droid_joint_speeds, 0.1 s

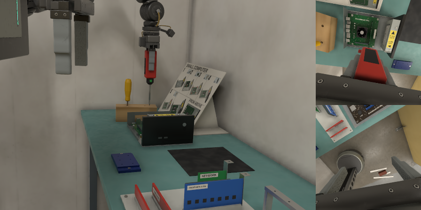R joints -24 132 16 115 -61 28 137, 425 -467 361, 0 0 -100, 0 -100 0, 110. L joints 116 34 -122 97 -70 18 -20, 552 302 280, 1 0 -100, 18 -98 0, 42. Torso joints 833. Base. Camera 539 -981 411, 4 98 -21, 100 -3 4

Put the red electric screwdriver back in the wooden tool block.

[0.00, 0.01, 0.02, 0.02, 0.00, 0.00, 0.03, 0.00, 0.06, 0.48, -0.25, -0.06, 0.03, -0.08, -0.73, 0.71, 0.000, 0.000, 0.000, 0.00]
